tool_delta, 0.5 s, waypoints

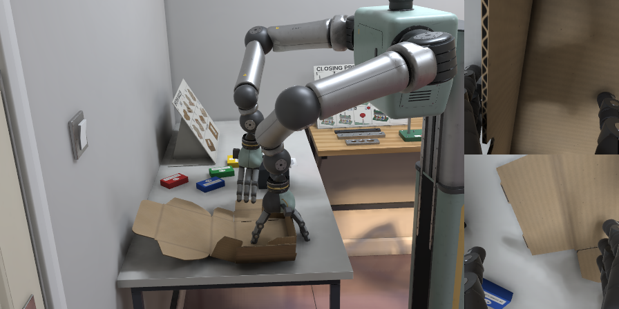R 19 731 1674, -6 99 8, -19 7 -98, 126, tips 0 -76 145, 23 75 146, 0 74 147, -23 74 147. L 95 781 1427, 1 100 0, -99 1 -14, 126, tips 0 76 145, 23 -74 147, 0 -74 147, -23 -74 146. Base. Camera 1598, -2 34 94, 100 6 0

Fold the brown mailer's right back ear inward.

R388509499504504534500t500500500i500499501m500501500r500500501 L505496508507501498491t500483506i500501500m500501500r500500500 B500500500
